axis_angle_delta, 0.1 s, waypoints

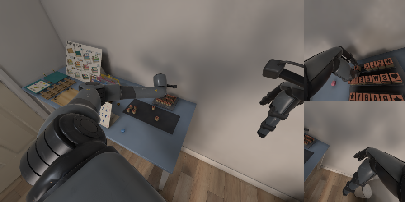R 440 -53 382, 0 0 -100, 100 0 0, 96, tips 17 -13 122, 29 106 123, 6 107 125, -18 107 121. L 653 416 43, 4 0 -100, -81 -58 -4, 3, tips 17 -33 123, 25 -61 124, 6 -45 63, -14 -43 56. Camera 111 53 623, 53 45 -72, 65 -76 0

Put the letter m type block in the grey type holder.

right position: 0.0 0.0 0.0
left position: 0.0 0.0 0.0; rotation: -0.05 0.67 -0.74 0.2; gripper: 0.8; thumb: 0.0 0.4 0.0; index: 0.0 -0.4 0.0; middle: 0.0 0.0 0.0; ring: 0.0 0.0 0.0
